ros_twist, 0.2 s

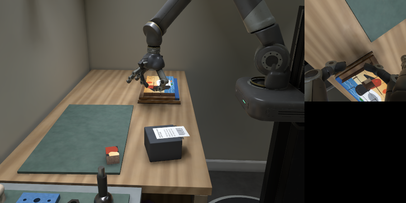R 524 -204 98, 5 -3 -100, 80 -60 5, 45, tips 0 -35 158, 30 124 157, 0 33 160, -30 124 157. Base. Camera 457 1046 527, 5 -93 -37, -100 -5 0

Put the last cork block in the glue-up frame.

twist: {linear: {x: 0.058, y: 0.276, z: 0.000}, angular: {x: 0.01, y: 0.04, z: 0.80}}
gripper: {position: 0.045}
thumb: {thumb_x: 0.000, thumb_y: 0.000, thumb_z: 0.000}
index: {index_x: 0.000, index_y: 0.000, index_z: 0.000}
middle: {middle_x: 0.000, middle_y: 0.000, middle_z: 0.000}
ring: {ring_x: 0.000, ring_y: 0.000, ring_z: 0.000}
cmd_vel: {linear: {x: 0.000, y: 0.000}, angular: {z: 0.00}}
